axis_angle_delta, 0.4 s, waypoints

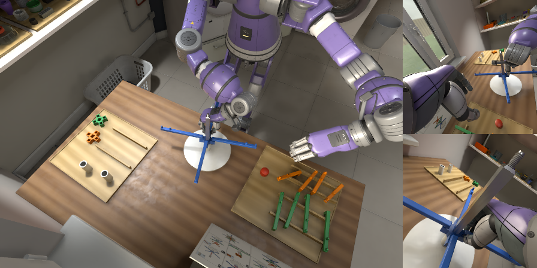R 487 39 116, 7 -3 -100, 16 -99 4, 7, tips 14 34 124, 22 55 125, 6 56 125, -10 43 55. L 525 361 317, -11 -24 -96, -68 72 -11, 45, tips 15 -17 124, 21 -77 125, 4 -77 125, -12 -78 122. Base. Camera 934 246 918, -45 -24 -86, -46 89 -1

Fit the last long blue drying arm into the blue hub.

right position: 0.1 0.0 0.2; rotation: -0.12 0.42 0.90 2.2; gripper: 0.0; thumb: 0.5 2.5 -1.0; index: -0.1 -1.4 -0.6; middle: -0.1 -1.1 -0.5; ring: 0.0 0.0 0.0
left position: 0.2 0.0 0.0; gripper: 4.5; thumb: 0.1 0.1 0.0; index: 0.0 -0.1 0.0; middle: 0.0 0.0 0.1; ring: 0.0 0.0 0.0
base: 0.0 0.0 0.0
